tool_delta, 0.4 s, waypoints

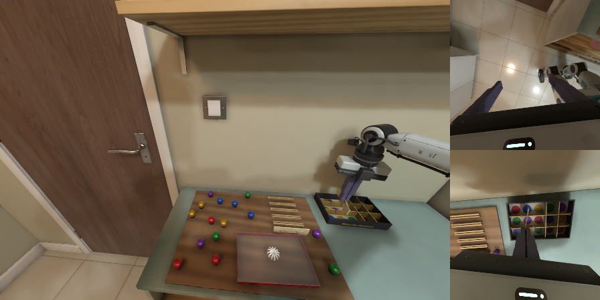R 449 440 401, 0 100 0, 95 0 -31, 1. L -445 334 -46, 0 100 0, 93 0 36, 128. Base. Head -21 30. Camera 530, 0 50 87, 100 0 0

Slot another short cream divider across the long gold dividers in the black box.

R517525526500500478501 L500500500 B500500500 E500500
